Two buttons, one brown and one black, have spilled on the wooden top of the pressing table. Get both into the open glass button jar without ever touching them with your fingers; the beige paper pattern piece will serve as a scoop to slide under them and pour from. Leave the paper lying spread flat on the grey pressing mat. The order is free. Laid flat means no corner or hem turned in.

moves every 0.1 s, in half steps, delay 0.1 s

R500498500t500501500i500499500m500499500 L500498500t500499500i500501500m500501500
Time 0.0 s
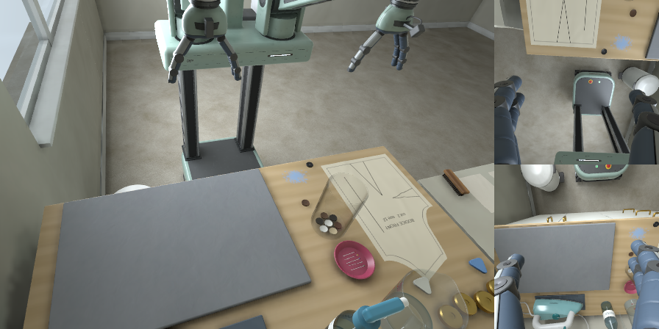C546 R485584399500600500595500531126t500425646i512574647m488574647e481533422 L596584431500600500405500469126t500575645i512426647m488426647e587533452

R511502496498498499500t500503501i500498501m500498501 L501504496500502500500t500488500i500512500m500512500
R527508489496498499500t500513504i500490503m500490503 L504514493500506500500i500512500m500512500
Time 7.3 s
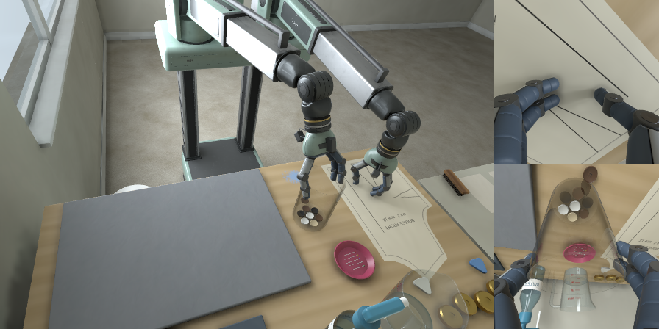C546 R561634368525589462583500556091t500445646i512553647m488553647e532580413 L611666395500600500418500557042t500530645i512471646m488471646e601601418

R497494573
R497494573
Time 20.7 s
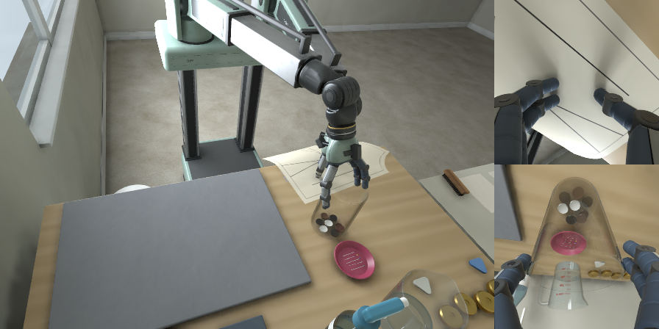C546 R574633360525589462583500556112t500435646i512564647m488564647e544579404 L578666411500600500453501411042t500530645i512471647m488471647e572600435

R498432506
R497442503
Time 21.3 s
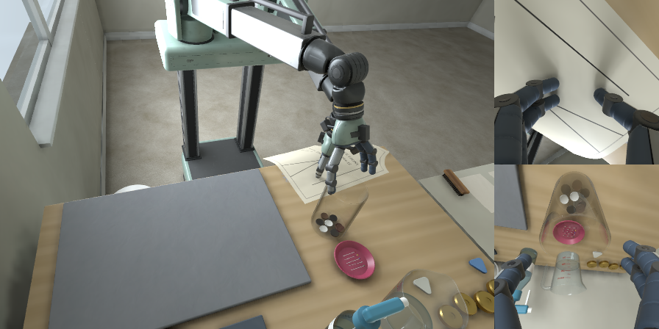C546 R574620361525589462583500556112t500435646i512564647m488564647e544568404 L578666411500600500454501411042t500530645i512471647m488471647e572600435

hold
R487500510503502503500t500512500i500488500m500488500 Lm500499500
R469500524509502505500
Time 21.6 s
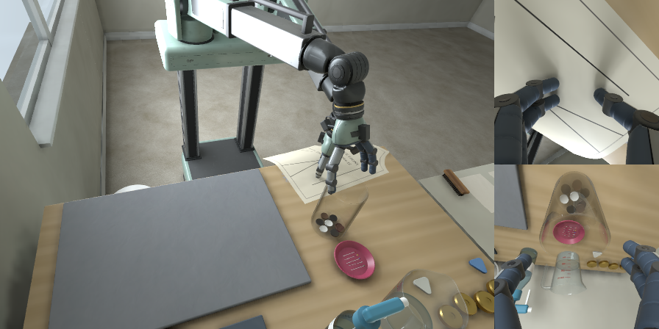C546 R574620361525589462583500556112t500435646i512564647m488564647e544568404 L578666411500600500454501411042t500530645i512471647m488471647e572600435

R442500548519504511500i500489500m500489500
R417500569528506516500t500505500i500489500m500489500
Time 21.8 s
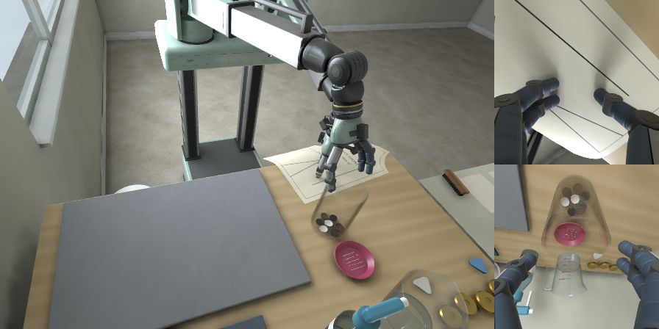C546 R571621363523591465583500555092t500445646i512554647m488554647e542567406 L578666411500600500454501411042t500530645i512471647m488471647e572600435

R397500586535510521500t500504500i500488500m500488500
R384502596538510524500t500505500i500488500m500488500
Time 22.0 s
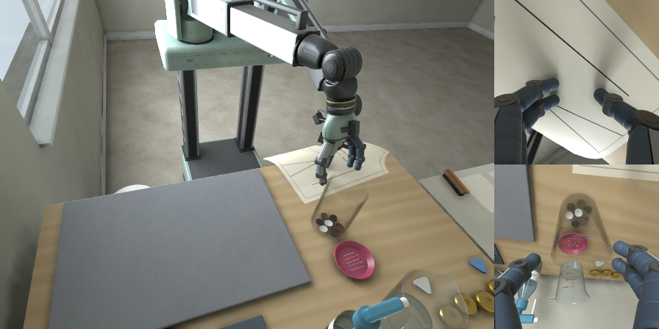C546 R564621369519594472584500554084t500447646i512549647m488549647e538566408 L578666411500600500454501411042t500530645i512471647m488471647e572600435

R380506600540510523500t500507500i500489500m500489500
R381514602541510516500t500508500i500495500m500495500
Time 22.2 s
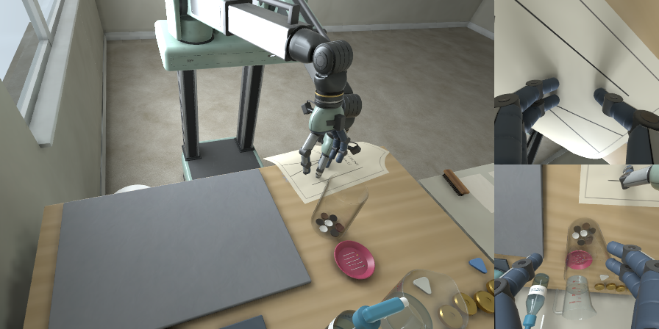C546 R554621377512598481586500551074t500450646i512541647m488541647e532565410 L578666411500600500454501411042t500530645i512471647m488471647e572600435

R390530604541508498500t500509500i500496500m500496500
R400550604539506478500t500509500
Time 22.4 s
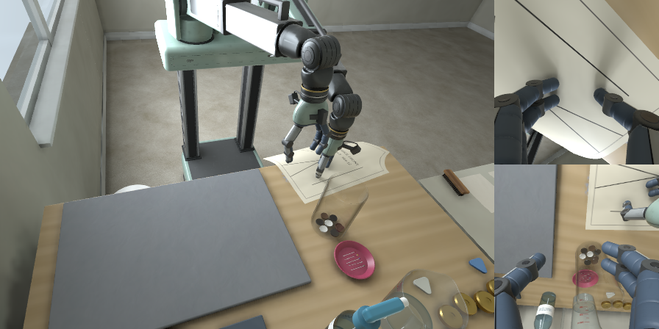C546 R547622384508599489587499550067t500454646i512538647m488538647e529565411 L578666411500600500454501411042t500530645i512471647m488471647e572600435

R413574607537504455500t500501500i500495500m500495500
R425590609536504439500t500510498i500489498m500489498
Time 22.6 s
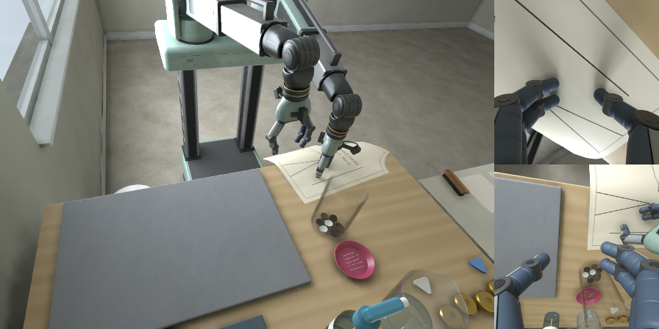C546 R538626392511599500588490547060t500459646i512537647m488537647e520568414 L578666411500600500454501411042t500530645i512471647m488471647e572600435

R430600608533504429500t500504499i500497499m500497499
R434602607532504425500t500502500i500503500m500503500 Li500501499
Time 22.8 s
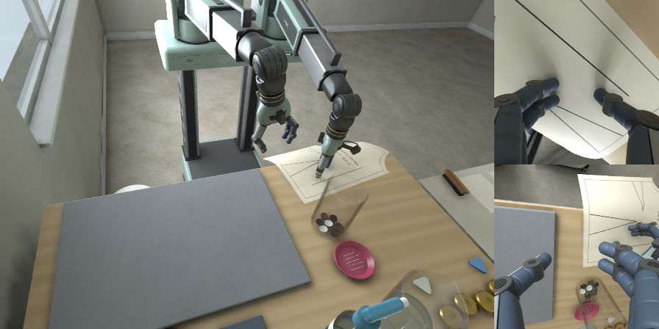C546 R532633402527596510585472544055t500461645i512533646m488533646e506576419 L578666411500600500454500411042t500530645i512471647m488471647e572600435

R443602596528504429500
R458600582523504435500
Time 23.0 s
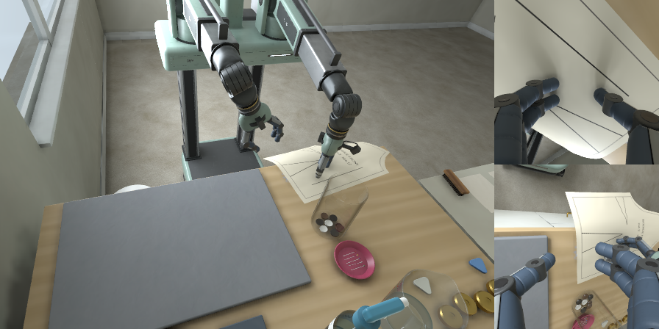C546 R527641411546587518577451540050t500465645i512532646m488532646e492587424 L578666411500600500454500411042t500530645i512471646m488471646e572600435

R481598557516500446500 Li500499500
R501598533509496458500 Li500499501
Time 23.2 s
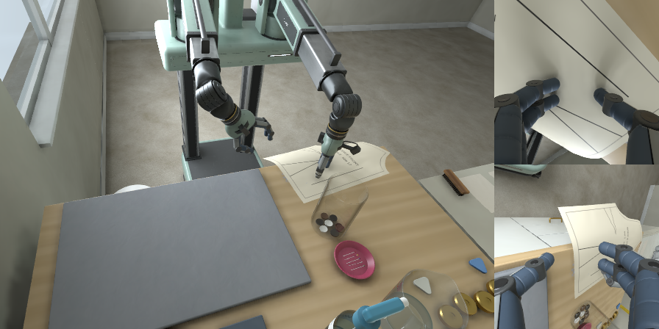C546 R523650418562575523566434535055t500463645i512535646m488535646e481599428 L578666411500600500454500411042t500530645i512472646m488471646e572600435

R517594514504494467500
R523590506501494474500 Lm500500501
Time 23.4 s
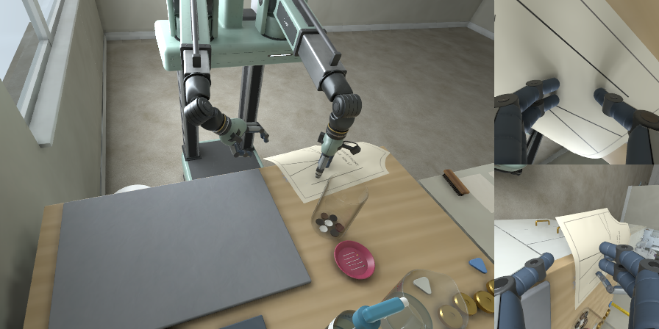C546 R523657422572564526556424533055t500463645i512535646m488535646e476611430 L578666411500600500453500411042t500530645i512471646m488471646e572600435

R520572501500496482500
R516552500500496487500
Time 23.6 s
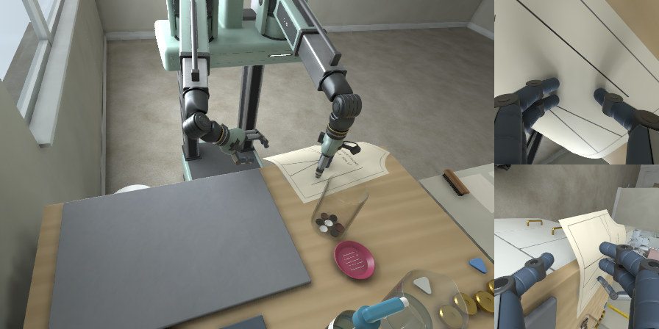C546 R525665423577558528549419533055t500463645i512535646m488535646e475620429 L578666411500600500453500411042t500530645i512471646m488471646e572600435

R510528501
hold
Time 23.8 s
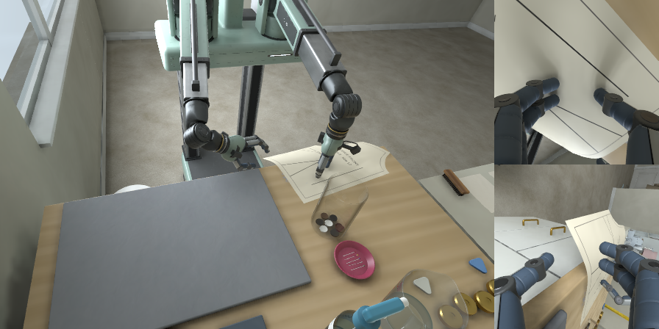C546 R527670423579555529545417534055t500463645i512535646m488535646e475626428 L578666411500600500453500411042t500530645i512471647m488471647e572600435

hold
hold
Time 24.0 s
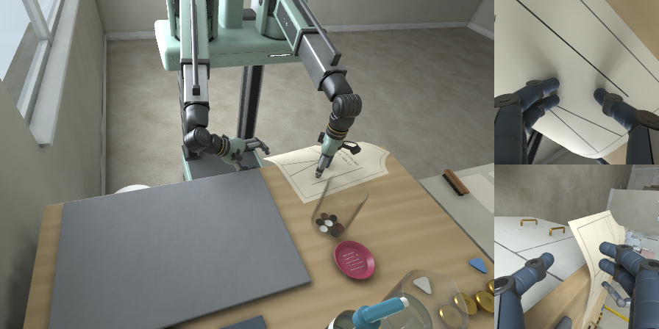C546 R527672423579553529544417534055t500463645i512535646m488535646e476628427 L578666411500600500453500411042t500530645i512471647m488471647e572600435

hold
R520498507498500499500t500512500i500488500m500488500
R541498513500500497500
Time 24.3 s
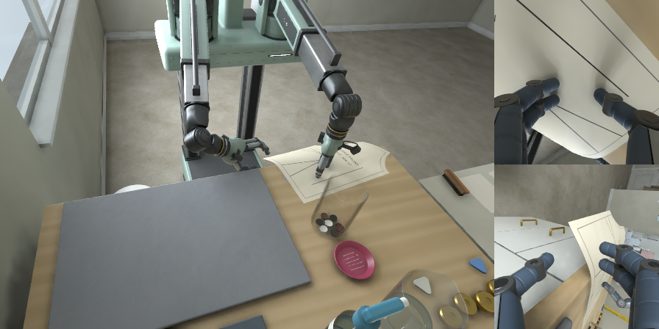C546 R527672423579554529544417534055t500463645i512535646m488535646e476628428 L578666411500600500453500411042t500530645i512471647m488471647e572600435

R566498521t500512500i500488500m500488500
R574498523503502497500t500512500i500488500m500488500
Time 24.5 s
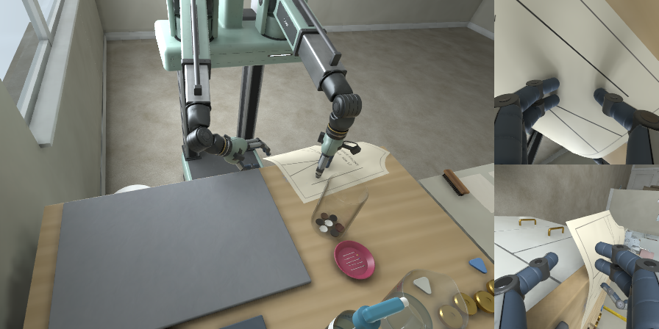C546 R531672424580553529543416534036t500473646i512526646m488526647e480628429 L578666411500600500453501411042t500530645i512471647m488471647e572600435

R563488519512506495500t500504499i500497499m500497499
R541480511522510492500t500513495i500490497m500490497
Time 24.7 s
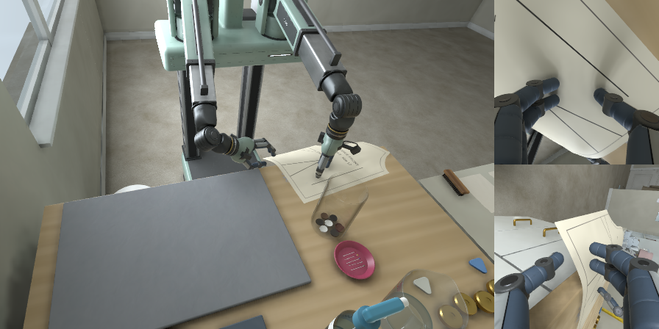C546 R536672426580552529543416534028t500477646i512522647m488522647e482629430 L578666411500600500453500411042t500530645i512471647m488471647e572600435

R520472504528512492500t500503499i500498499m500498499
R507474501529512493500t500512496i500490498m500490498
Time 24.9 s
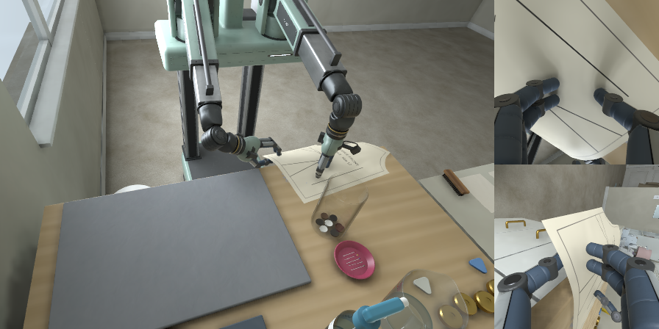C546 R540670427582550530542414529020t500481644i512519645m488519646e485629430 L578666411500600500453500411042t500530645i512471647m488471647e572600434

R503480500519510495500t500498503i500500502m500500502 Lm500501500
Rt500504499i500496499m500496499
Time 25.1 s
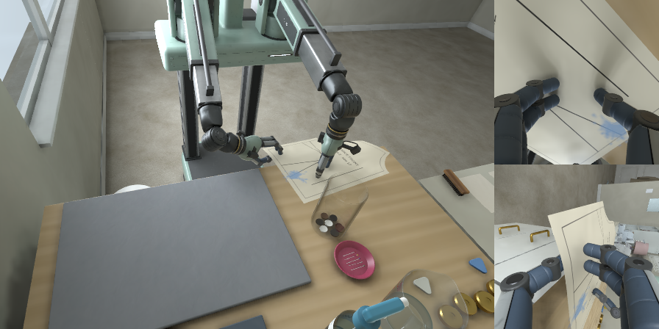C546 R541668427584544531541410518008t500488642i512513645m488513645e485629430 L578666411500600500453501411042t500530645i512471647m488471647e572600434

R500496500504502498500t500495503i500503502m500503502
Ri500502501m500502501
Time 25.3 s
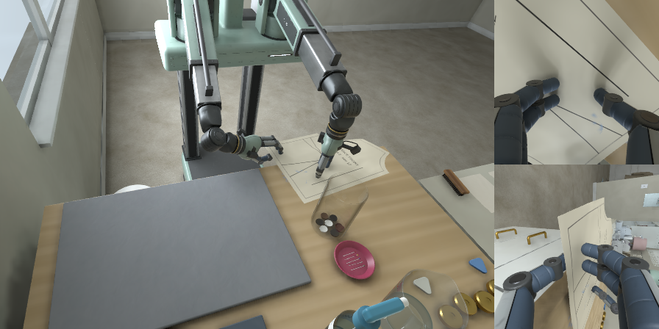C546 R541667427585543531540410515010t500487644i512514645m488514645e484629430 L578666411500600500453501411042t500530645i512471647m488471647e572600435

hold
hold
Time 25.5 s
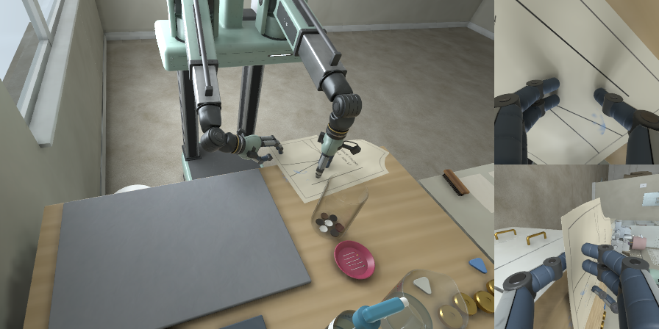C546 R541667427585543531540410515012t500485645i512515646m488515646e484630430 L578666411500600500453500411042t500530645i512471647m488471647e572600435

R500498500t500503500i500496500m500496500
Rt500509499i500491499m500491499 Li500499500
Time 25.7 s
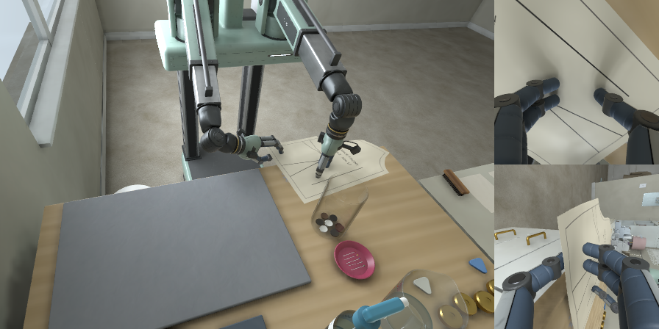C546 R541667427585543531540409515014t500484645i512515646m488515646e484630430 L578666411500600500453500411042t500530645i512471647m488471647e572600435

hold
Lm500500499
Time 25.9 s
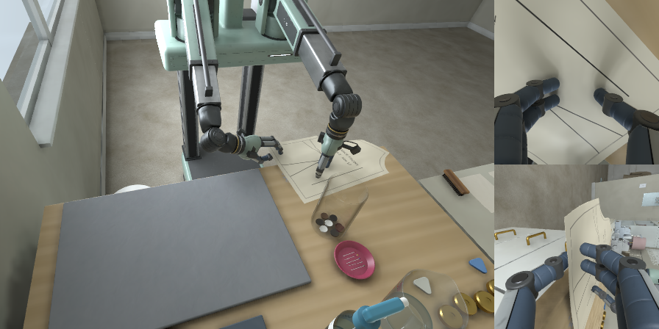C546 R541667427585543531540409515001t500491645i512509646m488509646e484630430 L578666411500600500453500411042t500530645i512471647m488471647e572600435

hold
L500502500
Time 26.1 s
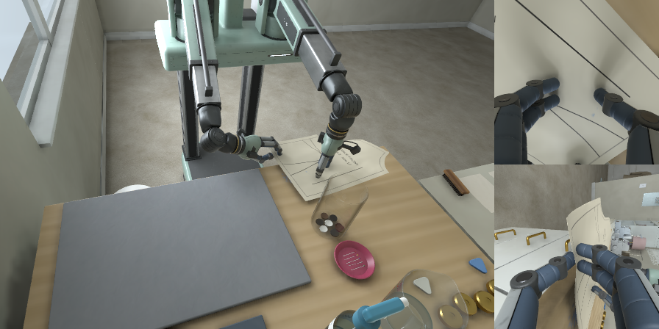C546 R541667427585543531540410515000t500492645i512507646m488507646e484630430 L578666411500600500453500411042t500530645i512471646m488471646e572600435

Lm500500501
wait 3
R498492499 L500484500
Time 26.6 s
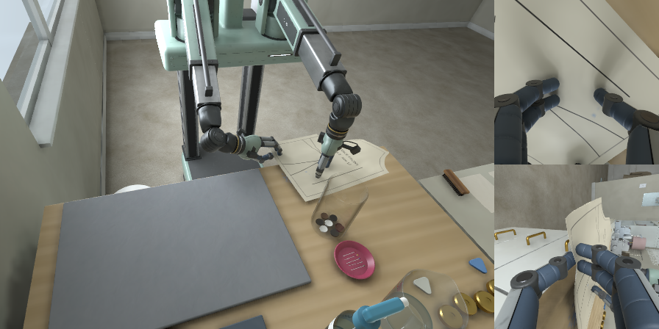C546 R541667427585543531540410515000t500492645i512507646m488507646e484630430 L578666411500600500454500411042t500530645i512471646m488471646e572600435

R497482497 L502460501i500499501
R491468495 L509426502500502500500
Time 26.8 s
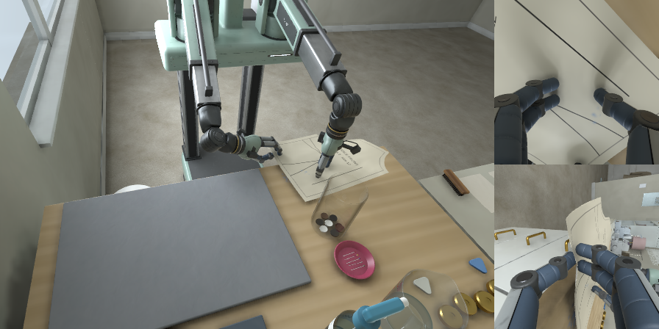C546 R541666427585543531540410515000t500492645i512507646m488507646e484629430 L578665411500600500454500411042t500530645i512471646m488471647e572600435

R482454493 L522398502500506500500i500501500
R467448486500502500500 L547380506500516500500
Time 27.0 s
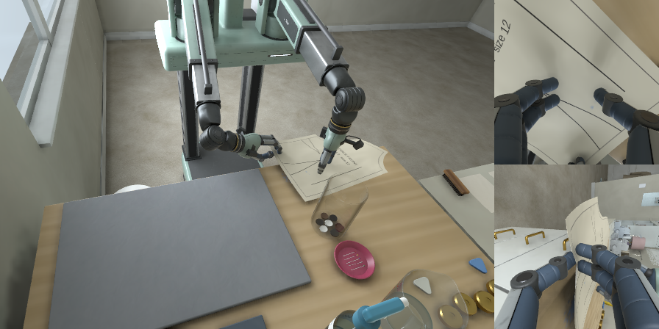C546 R540664426585543531540410515000t500492645i512507645m488507646e484628430 L579659411500600500453500412042t500530645i512470647m488471647e572596435

R453448479500504500500 L572372508500524500500
R435458469500506500500 L590368510500530500500
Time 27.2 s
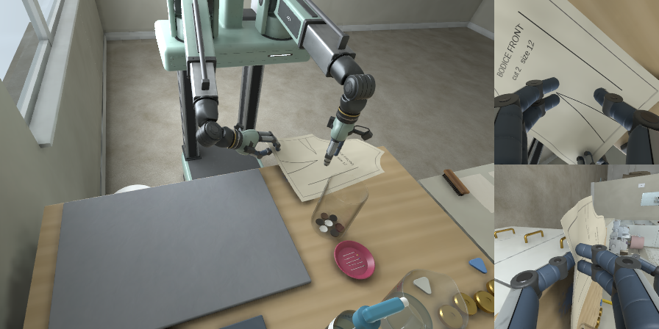C546 R538659425585543531540410515000t500492645i512507645m488507646e482624429 L583649411500600500449500414042t500530645i512471647m488471647e574588435

R420470462500510500500 L596370510500530500500
R414480447500514500500 L584386508500528500500
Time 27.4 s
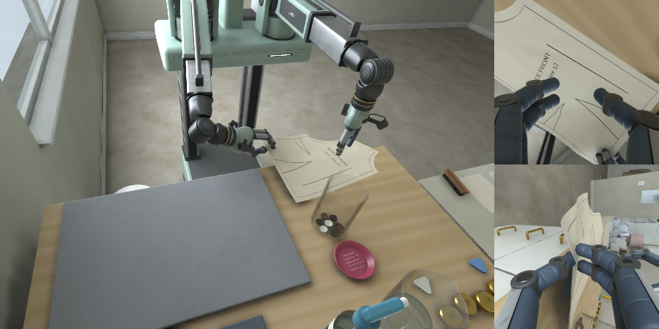C546 R531656422586543528541410514000t500492645i512507645m488507646e475620427 L592635412500600500440500420042t500530645i512471647m488471647e584575436

R413488433500518500500 L567410507500522500500
R423494412502522501500 L540444505500514500500
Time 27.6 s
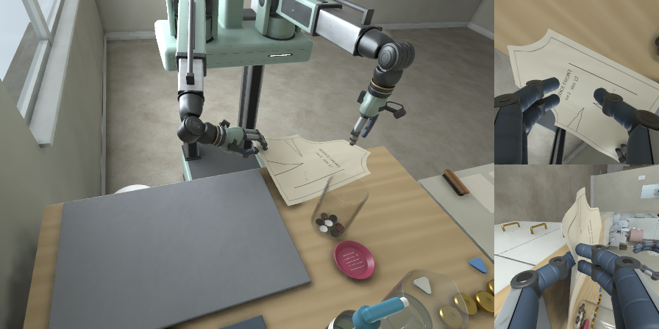C546 R523654417587543524541410512000t500492645i512507645m488507646e469619425 L599627413500600500435500424042t500530645i512471647m488471647e589568436

R434498395502528501500
R444498383500532503500
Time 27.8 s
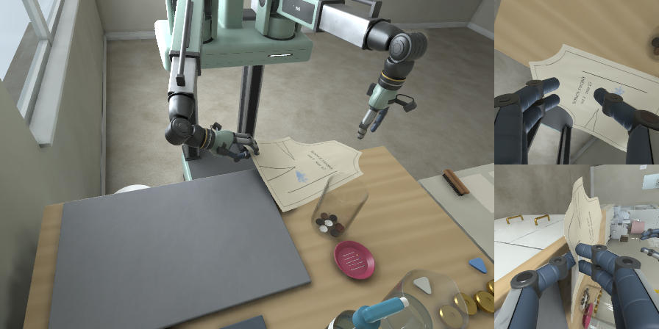C546 R519654411588543520542410509000t500492645i512507645m488507645e466619423 L601624413500600500433500426042t500530645i512471647m488471647e591566436

R449500377499536502500
R451500371499536502500
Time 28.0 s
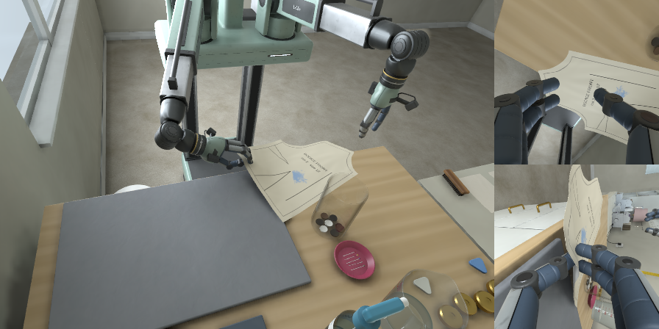C546 R514654401589543512543410505000t500492645i512507645m488507645e461619418 L601624413500600500432500426042t500530645i512471647m488471647e591565436

R453500369499538502500
R453500369500538503500
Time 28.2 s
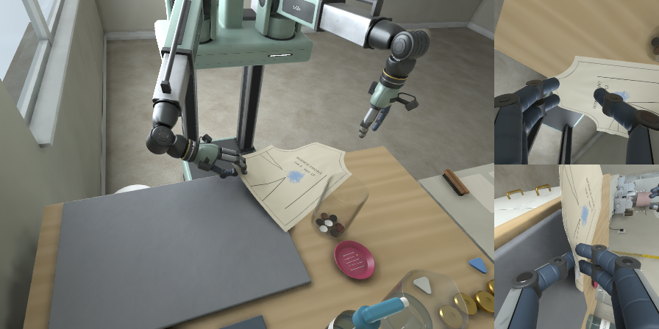C546 R510655390590544503544410501000t500492645i512507645m488507645e457620413 L601624413500600500432500426042t500530645i512471647m488471647e591565436

R453500369500538503500
R454500371500538503500
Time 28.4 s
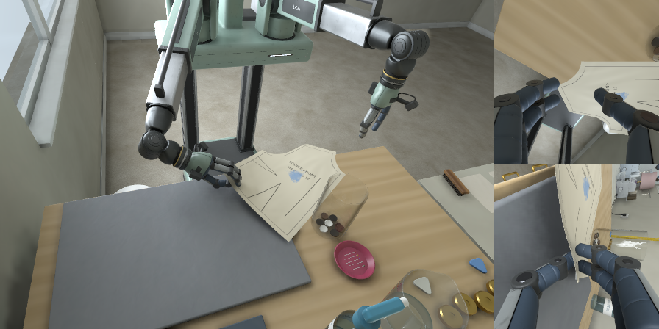C546 R506655379589544493544410496000t500492645i512507645m488507645e454620408 L601624413500600500432500426042t500530645i512471647m488471647e591565436

R454500371499538502500
R454498371499538502500
